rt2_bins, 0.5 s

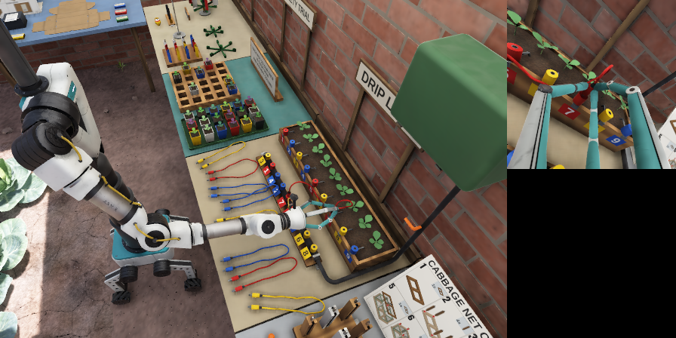R 864 -299 137, 96 17 -21, 20 -97 14, 8, tips 0 -13 198, 8 6 198, -1 7 196. Base. Camera 469 -840 1156, 10 61 -79, 98 -18 -1

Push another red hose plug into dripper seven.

0 128 128 132 128 128 128 220 128 126 130 131 130 130 126 130 130 128 128 128
